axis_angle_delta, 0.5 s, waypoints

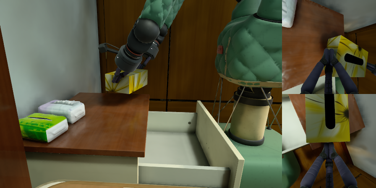R 587 51 564, 41 43 -81, 86 12 50, 2. L 661 247 564, 50 -46 -73, 36 -66 66, 2. Camera 514 943 713, 6 -96 -28, -100 -7 1

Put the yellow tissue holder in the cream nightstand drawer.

right position: -6.7 5.9 0.3; rotation: -0.51 0.11 0.86 11.3; gripper: 0.0
left position: -11.6 4.2 -0.6; rotation: -0.89 0.31 0.34 9.5; gripper: 0.0
